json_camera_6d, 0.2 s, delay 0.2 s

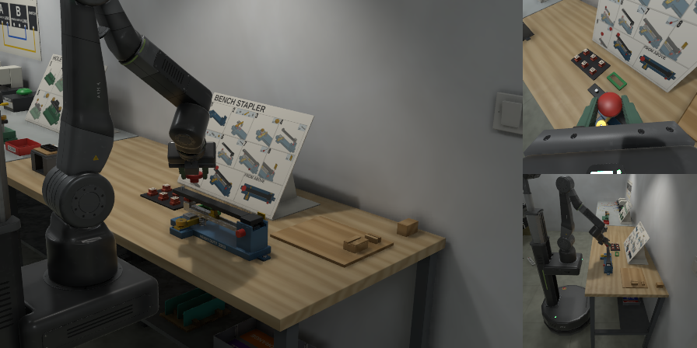R -166 -1 1684, -4 46 89, 100 0 4, 41. Base. Camera 668, 2 -95 -30
{"arm": {"position": [-0.166, -0.001, 1.684], "rotation": [-0.020, -0.887, 0.462, 0.999, -0.001, 0.041], "gripper": 0.041}, "base": [0.000, 0.000, 0.000]}

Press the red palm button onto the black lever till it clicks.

{"arm": {"position": [-0.200, 0.001, 1.733], "rotation": [-0.159, -0.885, 0.438, 0.971, -0.060, 0.232], "gripper": 0.032}, "base": [0.000, 0.000, 0.000]}
